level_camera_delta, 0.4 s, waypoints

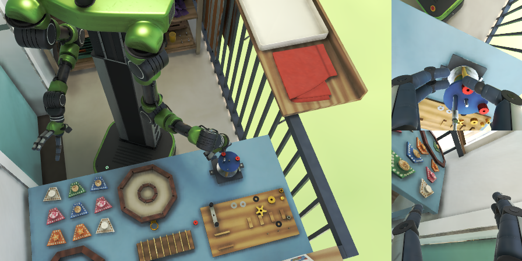R -602 1521 647, -20 14 -97, -29 -95 -8, 126, tips 0 -75 146, 12 74 147, -12 74 147. L 147 1572 673, 0 100 0, 84 0 54, 20, tips 0 18 128, 12 -19 131, -12 -19 130. Base. Camera 1674, 3 89 45, 100 -3 0

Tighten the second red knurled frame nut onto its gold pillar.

R500500500500500500500t500500500i500500500m500500500 L523500478500500500502t500503502i500500500m500500500 B500500500
